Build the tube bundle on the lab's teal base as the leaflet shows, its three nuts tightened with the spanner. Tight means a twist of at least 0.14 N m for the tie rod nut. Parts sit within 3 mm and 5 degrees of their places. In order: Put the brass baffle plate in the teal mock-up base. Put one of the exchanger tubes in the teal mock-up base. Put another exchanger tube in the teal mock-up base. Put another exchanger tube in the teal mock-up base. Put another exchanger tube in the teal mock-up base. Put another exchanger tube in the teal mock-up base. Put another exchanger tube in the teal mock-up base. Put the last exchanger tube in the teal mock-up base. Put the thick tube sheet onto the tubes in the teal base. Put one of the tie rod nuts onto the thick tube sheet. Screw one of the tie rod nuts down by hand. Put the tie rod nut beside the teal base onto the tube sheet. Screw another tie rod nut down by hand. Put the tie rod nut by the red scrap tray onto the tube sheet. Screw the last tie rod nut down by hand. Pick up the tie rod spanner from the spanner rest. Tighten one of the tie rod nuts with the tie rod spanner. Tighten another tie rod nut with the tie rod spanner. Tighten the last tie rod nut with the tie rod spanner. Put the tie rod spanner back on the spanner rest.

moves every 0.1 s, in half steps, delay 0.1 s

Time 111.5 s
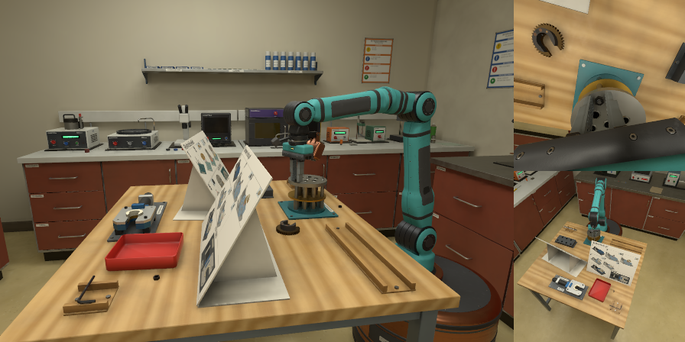C514 R535573515500600500443500582021

R503496502500384500500
R502498501500358500500
R501498502500348500500
R501498502500344500500
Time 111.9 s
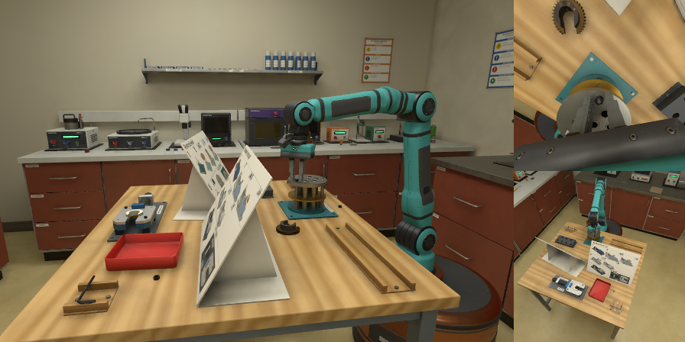C514 R535573515500600500408500539021

R502496501500342500500
R502496502500342500500
R504496502500342502500
R504498501499342502500
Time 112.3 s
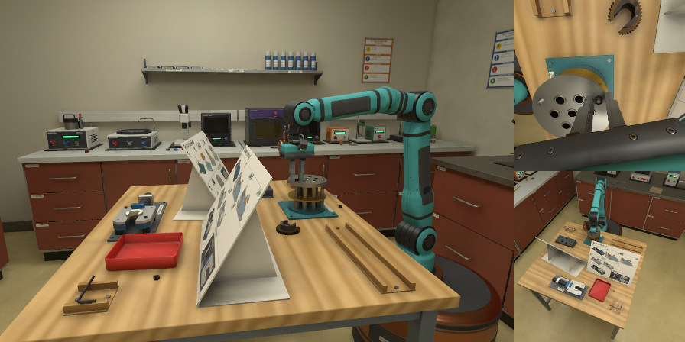C514 R535573515501600500409501459021

R503498502499342502500
R501498501500342500500
R501496502500342500500
R503496501500342500500
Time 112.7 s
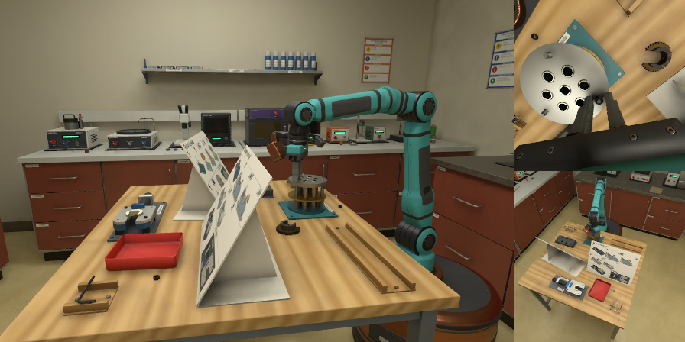C514 R535573515500600500469500405021

R502496502500340500500
R502498502500340500500
R502498502500342500500
R501498503500342500500
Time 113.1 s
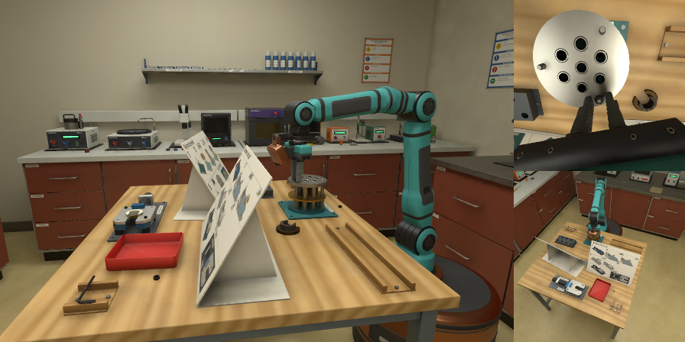C514 R535573515500600500558500419021

R503496502498342499500
R504496502499342499500
R503496501499342498500
R503498501500342500500
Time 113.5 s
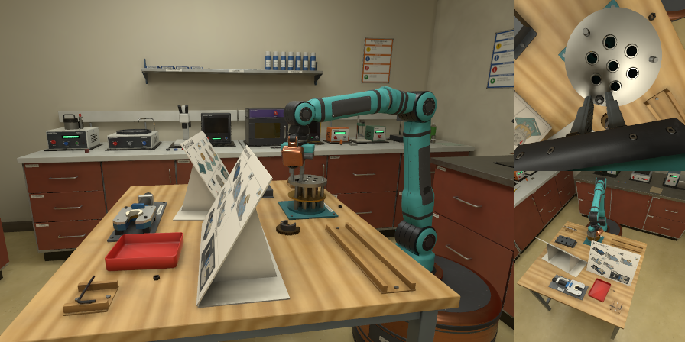C514 R535573515500600500598500478021

R502498502500342500500
R502498502500342500500
R501496502500342500500
R502496501500362500500
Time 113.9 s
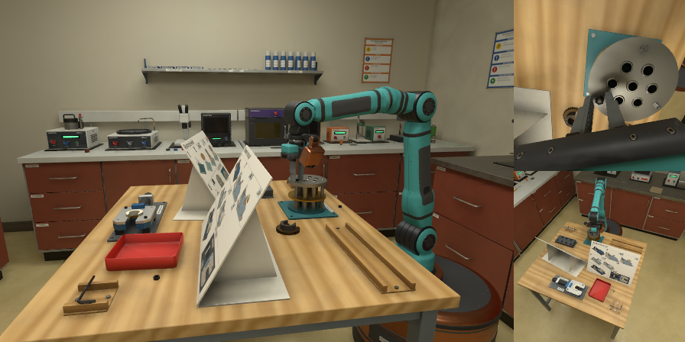C514 R535573515500600500576500565021

R502498501500406500500
R503498500500450500479
hold
hold
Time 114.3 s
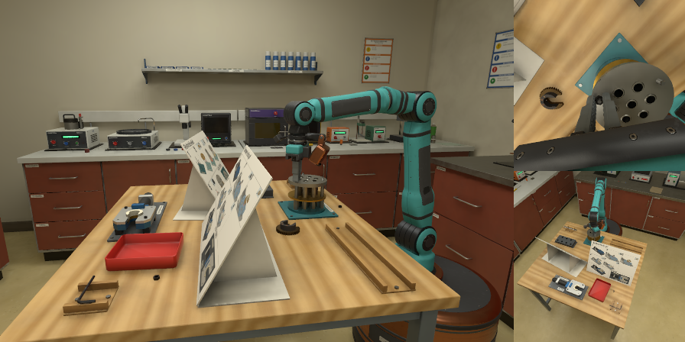C514 R535573515500600500544500590013

hold
R501498502500520500500
R501498502500564500500
R501498502500608500500
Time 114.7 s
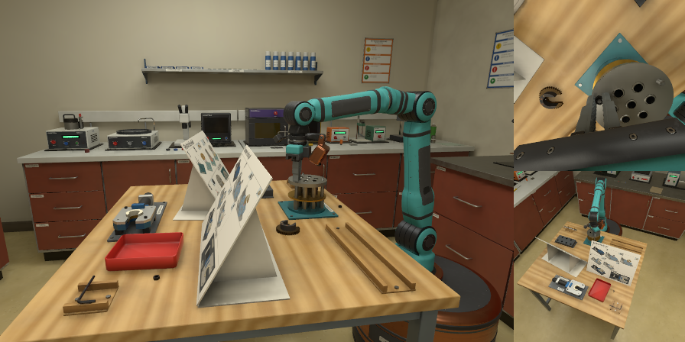C514 R535573515500600500551500586012

R501498502500638500500
R501498502500652500500
R502498501499656502500
R502498501499658502500
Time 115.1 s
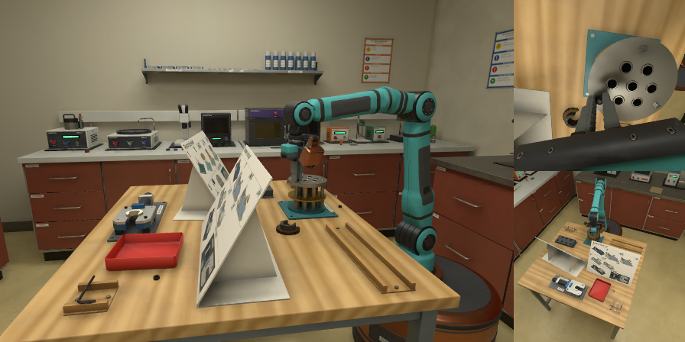C514 R535573515501600500592499538012

R502498501499658502500
R502498500500658502500
R500498500500658502500
R500498500501658502500
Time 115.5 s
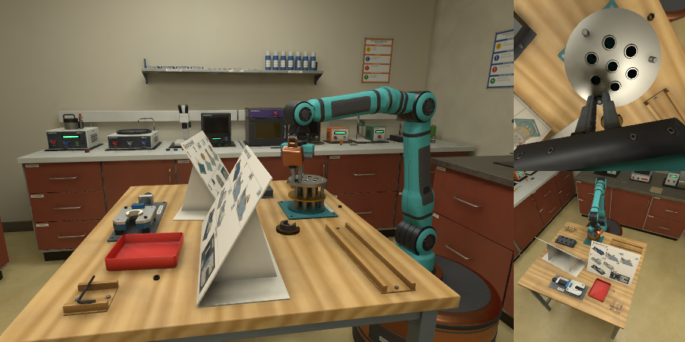C514 R535573515501600500586499449012

R500498500501658502500
R500498500501658501500
R500498500502658501500
R500498500501658503500
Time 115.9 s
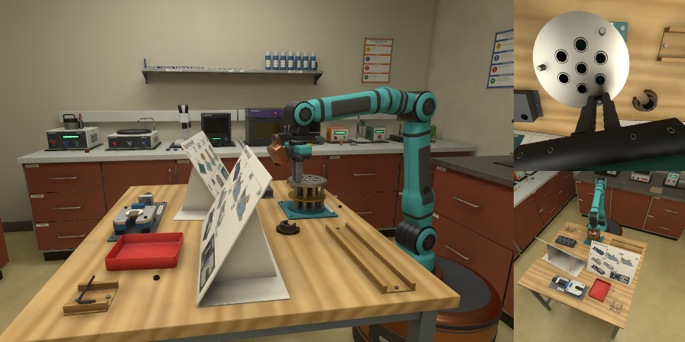C514 R535573515501600500530500405012

R500498502502658502500
R500498502500658502500
R500498502500658502500
R501498502501658502500
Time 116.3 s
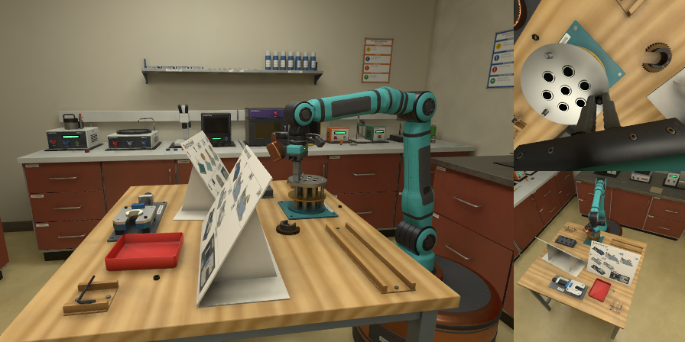C514 R535573515500600500450500413012

R501498502501658502500
R501498501500658500500
R502498501500658500500
R501498503500658500500
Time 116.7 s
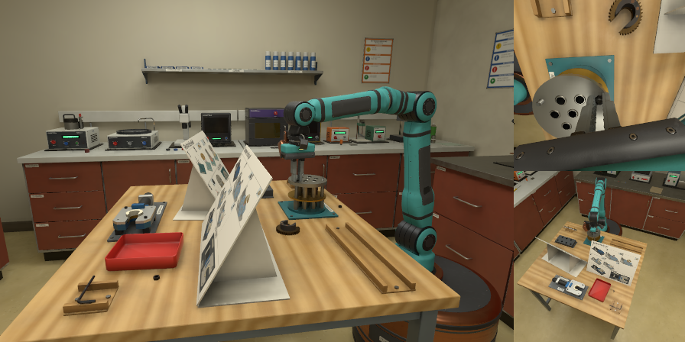C514 R535573515500600500402500478012

R502498502500660500500
R500498502500660500500
R501498502500646500500
R501498502500602500500
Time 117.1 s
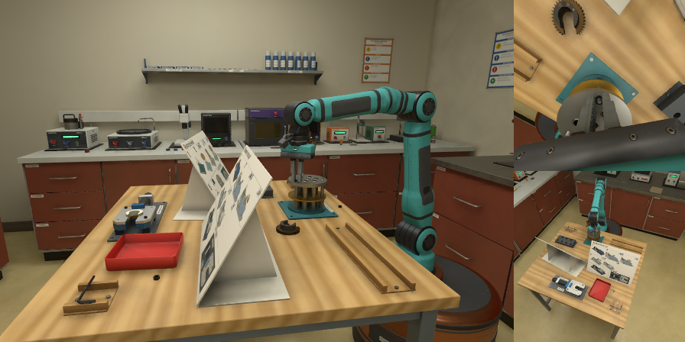C514 R535573515500600500425500566012

R501498502500558500500
hold
hold
hold
